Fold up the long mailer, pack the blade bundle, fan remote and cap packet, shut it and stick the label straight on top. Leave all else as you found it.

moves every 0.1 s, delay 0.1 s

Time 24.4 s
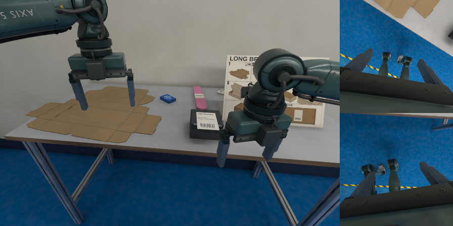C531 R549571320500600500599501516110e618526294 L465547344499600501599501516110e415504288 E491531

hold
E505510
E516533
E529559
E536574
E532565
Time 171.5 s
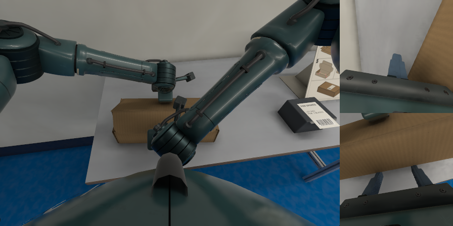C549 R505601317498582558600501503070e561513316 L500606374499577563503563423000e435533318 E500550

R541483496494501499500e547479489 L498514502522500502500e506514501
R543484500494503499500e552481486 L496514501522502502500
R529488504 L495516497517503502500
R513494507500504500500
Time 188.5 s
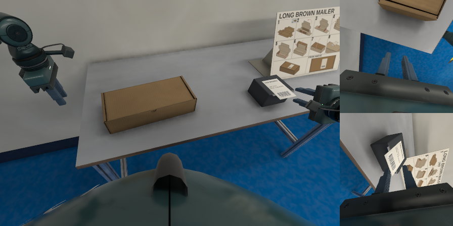C549 R621598358494546589488411545030e639539244 L416590345500600500533499405028e380525279 E500550

R501506500506501501500
R501505501506500502500
R501508503508500502500
R501512507512501504500
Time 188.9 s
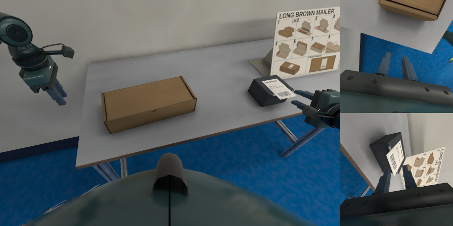C549 R622600358494537593490408537030e638538247 L416590345500600500533499405028e380525279 E500550

R499514510515501505500
R497512515513500504500e493506535
R497508518509499503470e493510529 Le500502501
R499504513e495509517
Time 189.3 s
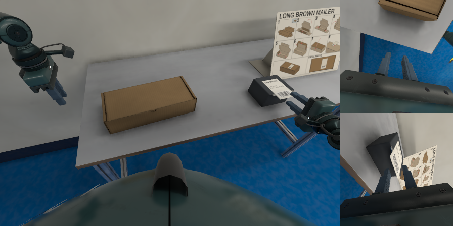C549 R621605363492519598495402519030e636540261 L416589345500600500533499405028e380525279 E500550

R500502505
R501500501500501500500
hold
hold
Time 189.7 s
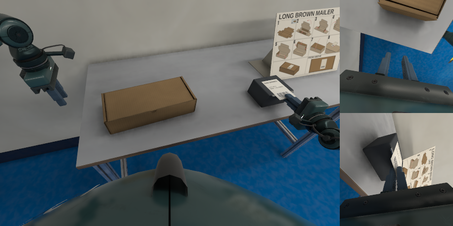C549 R621606366492517598495401516002e636541262 L416591345500600500533499405028e380526279 E500550

hold
hold
R500496496
R500487494
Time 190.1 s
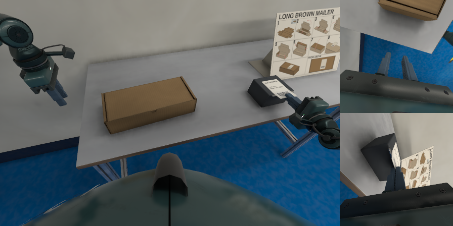C549 R621605366492516598496401515000e636541261 L416591345500600500533499405028e380526279 E500550

R501477493e505499474
R501472494
R501468496
R496464499500499500500
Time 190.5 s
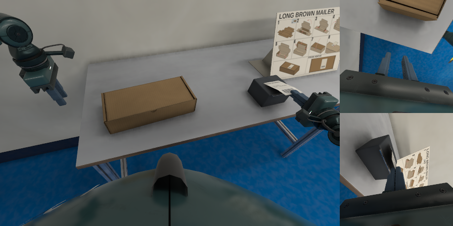C549 R621596363493517598496402517000e638539251 L416590345500600500533499405028e380525279 E500550

R477474499
R456485499500499500500
R445492499499498499500
R444494498
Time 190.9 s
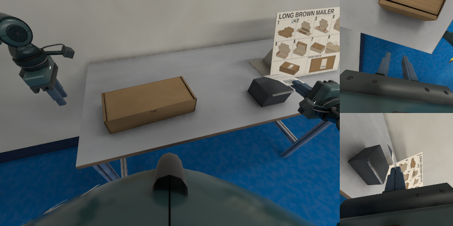C549 R609587363492518598496402518000e638539250 L416590345500600500533499405028e380525279 E500550

R445493498
R444494498499499500500
R445494498e492500534
R445494498499499500500e489498539
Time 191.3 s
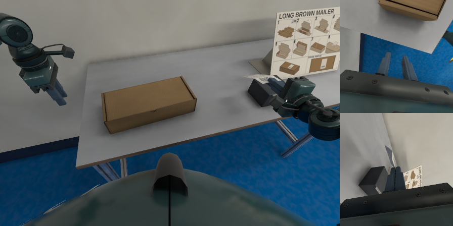C549 R586584362490519598495402519000e636539261 L416590345500600499533499405028e380525279 E500550

R445493498499498499500e485498542
R444494498498498499500
R444493498
R444494498499499500500
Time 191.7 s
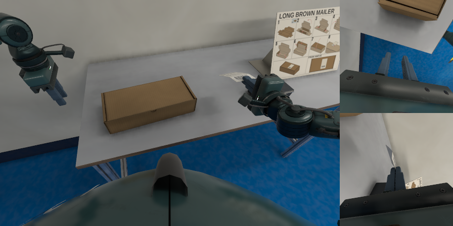C549 R563581362489521597493402520000e629539279 L416590345500600499533499405028e380525279 E500550

R445494498499499500500e467501547
R445494498e462498547
R445494498499499500500
R445495498498499499500
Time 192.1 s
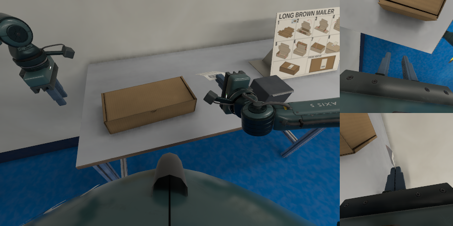C549 R540578361488522597493403521000e613539298 L416590345500600500533499405028e380526279 E500550

R445495498
R444496498499499500500e449504532
R444497499499499500500e449504527
R444498499e447504523
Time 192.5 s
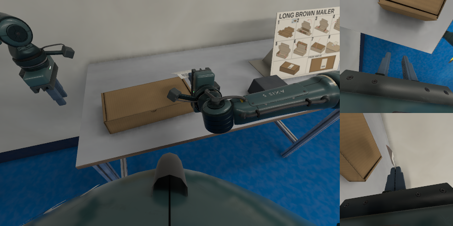C549 R517576361487524596492403523000e593541312 L416590345500600500533499405028e380525279 E500550

R445501498499499500500e447506518
R448508498499498500500e450511512
R462522499e463516506
R478535499
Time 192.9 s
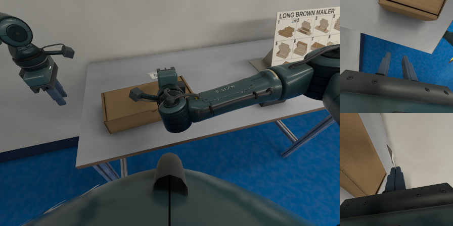C549 R495578360486525596492403524000e573546317 L416590345500600500533499405028e380525279 E500550

R491528499
R497511500
hold
R501500500499500500500
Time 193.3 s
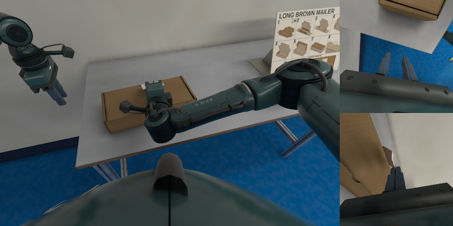C549 R491587360485525596492403524000e569550317 L416590345500600500533499405028e380525279 E500550

hold
hold
R500505500 L522500509
R501511500500501499500 L545500518e523491532
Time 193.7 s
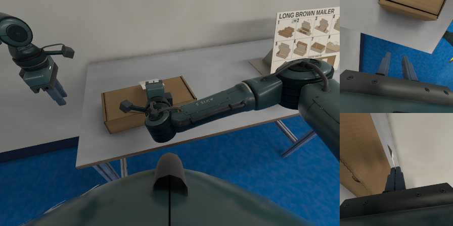C549 R491587360485526595492403525000e570550317 L417590345500600500533499406028e381525281 E500550

R502514501 L558500523e532489540
R502513501501501500500 L557500522
R500513499500501500500 L556500522
R500513498500501500500 L556501522
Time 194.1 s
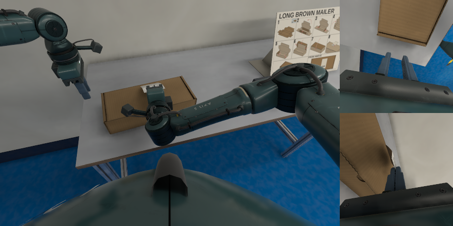C549 R491593360487525596491403524000e568554316 L440590354500600499533499405028e395522298 E500550

R501512497 L556502522e543499532
R502513496 L556503521500500500500e547500530
R502512495 L556505520499500500500e549506527
R502512495 L556509520499500499500e550510523
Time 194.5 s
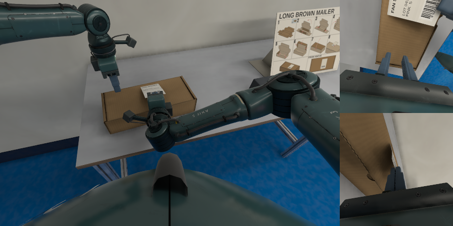C549 R492598359487525596492403524000e568557316 L463591363500600499533499406028e415523310 E500550

R501512495 L555513519499500499500e554514521
R501511496 L551515517499500499500e553515516
R501507498 L533520510e535516509
L512523504e515512504
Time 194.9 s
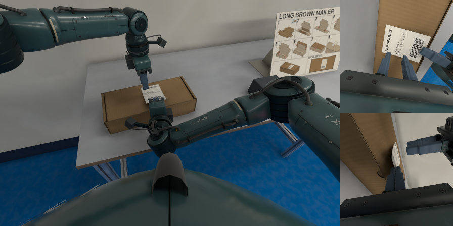C549 R492603357487525596492403524000e567559315 L485597370501600496533496406028e435529317 E500550

R500500500 L499525501
L498523500500500500500
L500515500
L500509500501500500500
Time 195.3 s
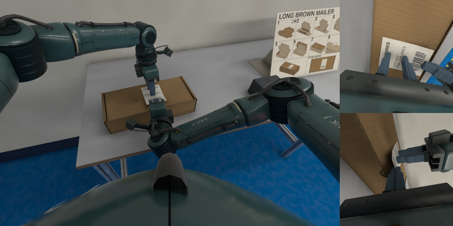C549 R493603357487525596491403524000e568559315 L486605371501600497533497406028e436533318 E500550

L500509500507500502500
R500499500500500501510 L500509500512500504500
L500508500510501504500
hold
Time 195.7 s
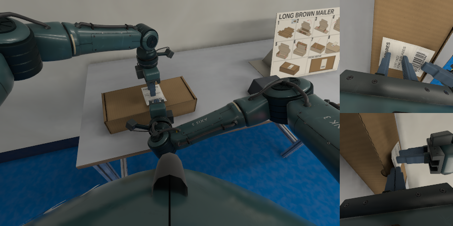C549 R493603357487525596491403524009e568559315 L486605371497600508533508406028e434530317 E500550

L499508500501500500500
R501501497
R505498486
R509496476e505499500 L500507499
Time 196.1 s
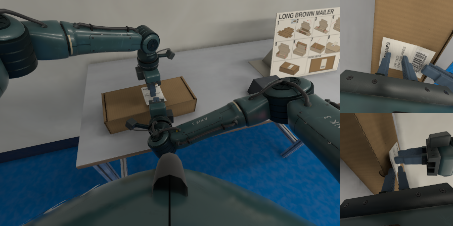C549 R493603356487525596492403524010e568560315 L486605371497600509533510406028e433530317 E500550

R507497481 L501497495
L504487489
L507487481
R500499500 L508495476e493488497
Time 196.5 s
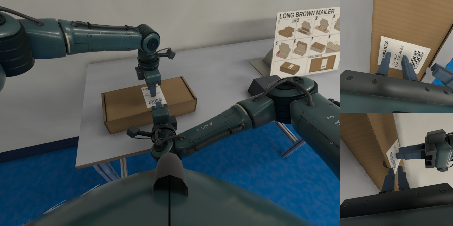C549 R495601350487525596492403524010e569559315 L487601368497600509533510406028e431527316 E500550

L506512482
L502520493
L500517498
hold
